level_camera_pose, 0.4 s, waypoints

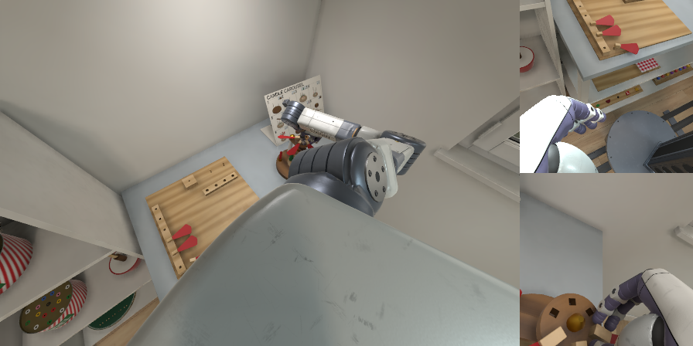R 220 571 578, 3 100 5, 95 -5 31, 15, tips 16 32 125, 24 61 126, 7 62 125, -10 43 56, -22 42 51. L -262 514 -301, 68 74 1, 41 -37 -83, 96, tips 15 12 123, 21 -106 124, 4 -106 125, -13 -107 122, -28 -104 102. Base. Head -58 55. Camera 1551, 0 82 57, 100 0 0
R555643394503600505595495531015t500500500i500500500m500500500r500500500l500500500 L434629175568574501541463417096t500500500i500500500m500500500r500500500l500500500 B500500500 E500500

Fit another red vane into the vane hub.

R555641394503600505595495531016i500502500m500501500r500498506l500498506
